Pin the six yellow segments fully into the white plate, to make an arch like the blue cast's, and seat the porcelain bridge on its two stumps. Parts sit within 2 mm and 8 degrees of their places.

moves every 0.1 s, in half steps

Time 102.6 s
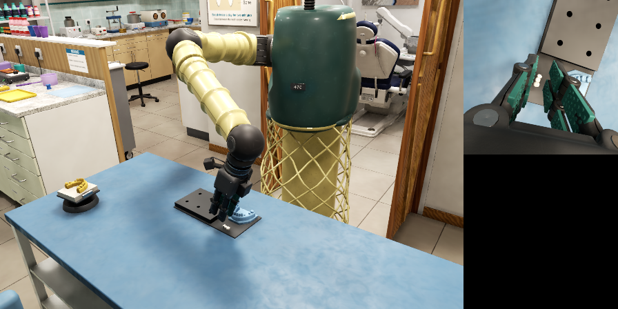C525 R492633457471593524564500577020e466539549

R500504500500500500500
R500498500
R499498502
R499502502
R503510504
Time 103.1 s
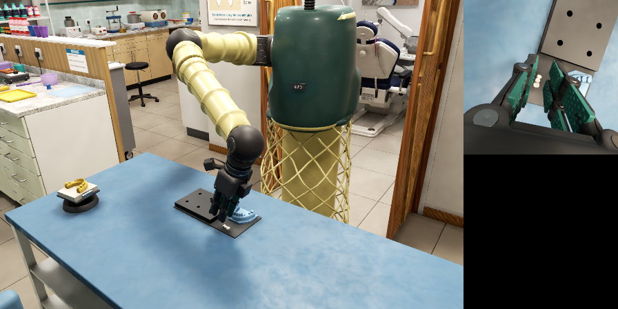C525 R491633458471593524564500577020e466540549

R505520503
R504530502500502500500
R500532500
R500528500
R500518500
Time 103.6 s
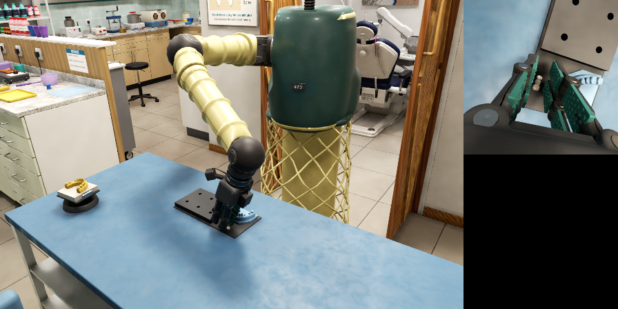C525 R492641458471592525565500576020e466544548

R500508500
R500502500500500500488
hold
hold
hold
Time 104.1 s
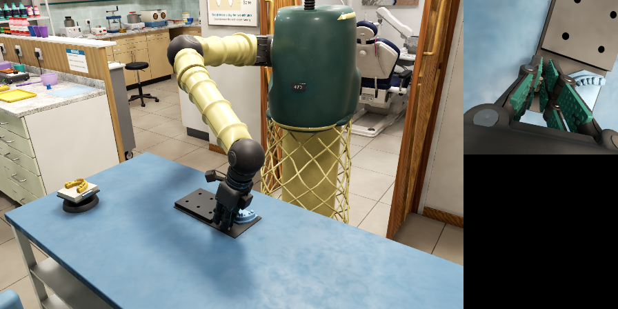C525 R492642458471592525565500576009e466544547

R502488501
R502468501500498500497
R497438501500502500500
R491410504500508500500
R469402515500516500500
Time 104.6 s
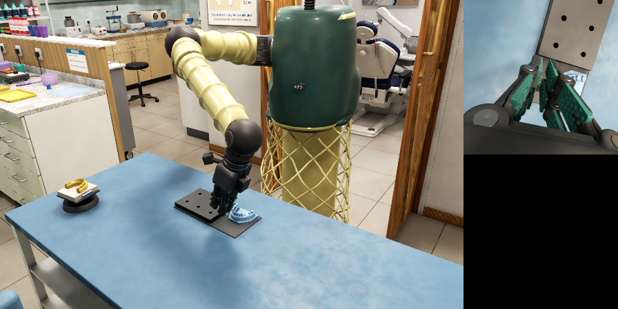C525 R490626458472593525567500574009e465537550

R437414530500524500500
R405444543500536500500
R389474548500544500500
R385496550501548498500
R384500552501554498500
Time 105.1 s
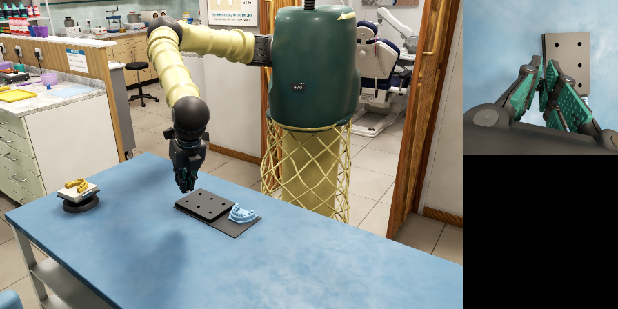C525 R463617470484593533590500544009e449531562

R382500553502558501500
R383498554502560501500
R384500552500562500500
R385500550500562500500
R385500550502562501500
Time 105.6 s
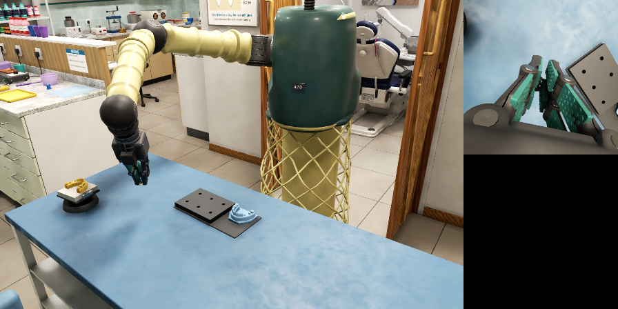C525 R431616483504593537599500488009e434534577

R385498550502562501500
R384498548499560502500
R384498548499556502500
R384500548500552500500
R384500548500546500500
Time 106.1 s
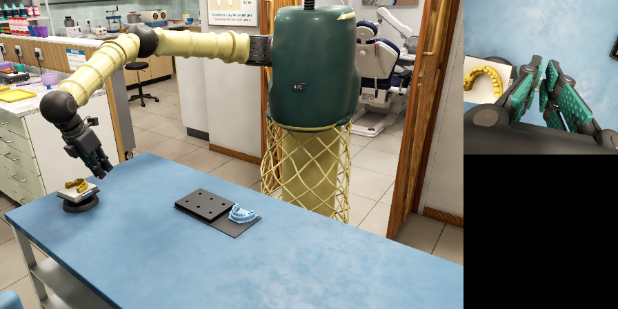C525 R399617495523593530579500439009e423539589

R387500547499538502500
R393502545501532503500
R413508536502524501500
R440514523501512503500
R467514512501504503500
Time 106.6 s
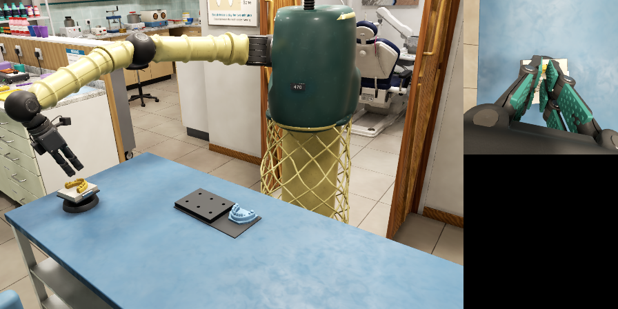C525 R375619504529593525563501423009e420545592

R488506505
hold
hold
hold
R504500500500498500500
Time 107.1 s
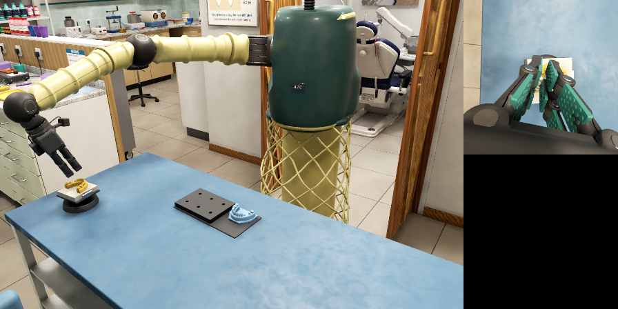C525 R375620505528593525563501423009e420546592

R508502497
R508510497498498499500
R505516498
R500516500
R500512500
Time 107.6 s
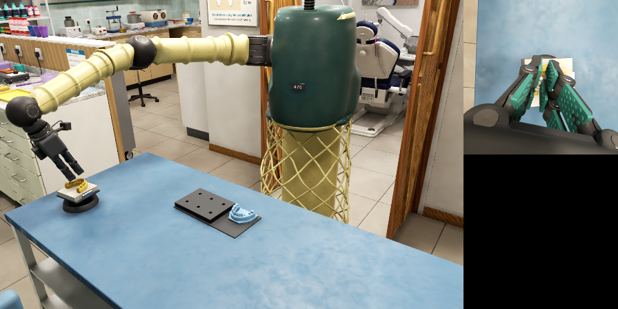C525 R375623504529593524564500424009e420548592

R501508503
R501504503
R499502502
R500504500
R503506499
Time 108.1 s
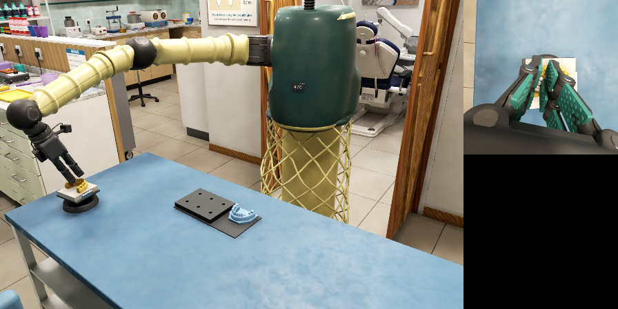C525 R375625505529593524564500424009e420549592

R503504499
R502502501
hold
hold
R502502501500500500507
hold
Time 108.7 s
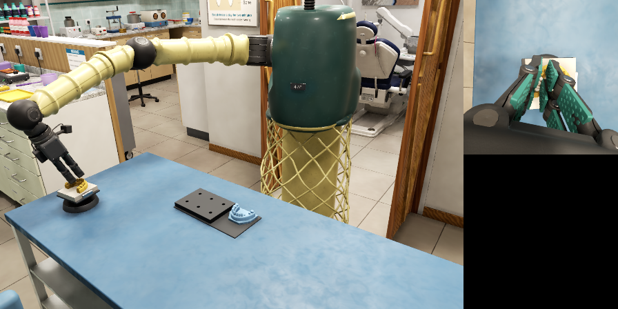C525 R375625505529593524564500424009e420549592

hold
hold
R503486499
R503466499
R503442499497500505540
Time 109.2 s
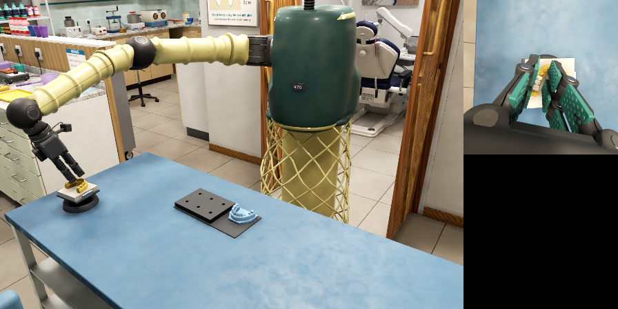C525 R375623505529593524564500424016e420548593

R503424499491500513540
R505414496481500524540
R506410485471500534540
R506426472471500534540
R503454461478500525533
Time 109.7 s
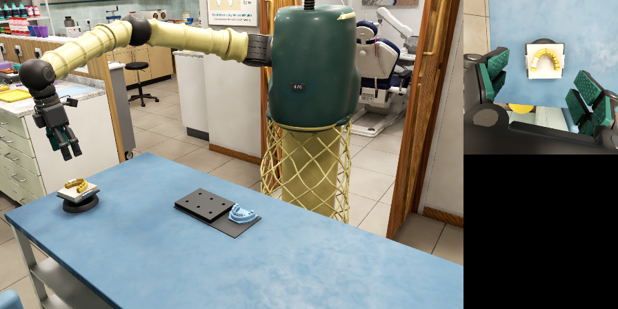C525 R376602501506600506564500424102e415529609

R497480467488500514500
R496496482
hold
hold
hold
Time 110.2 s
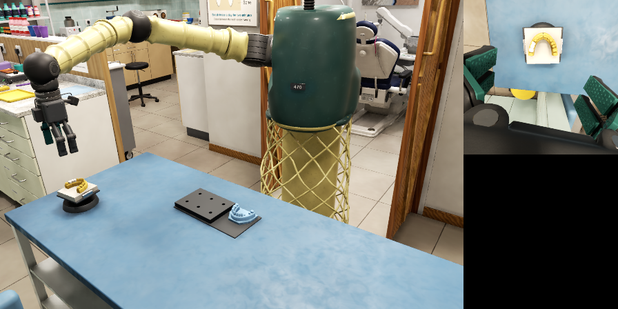C525 R375599497500600500564500423112e415527610

R503498499
R504498497
hold
hold
R501500503
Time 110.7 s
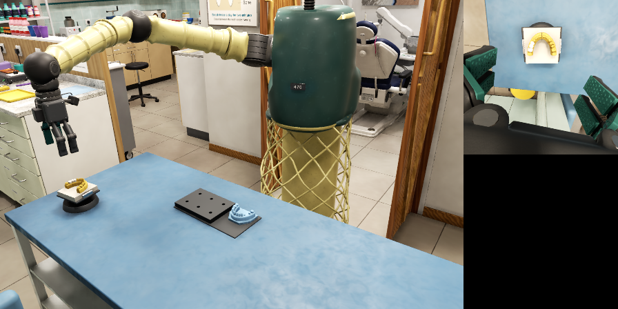C525 R376599497500600500564500423112e415527609

hold
hold
hold
hold
hold
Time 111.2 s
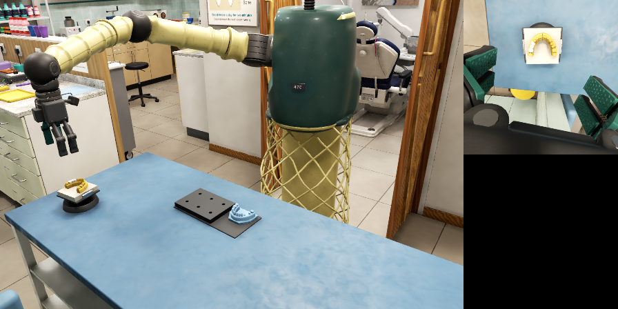C525 R375599497500600500564500423112e415527610

hold
hold
hold
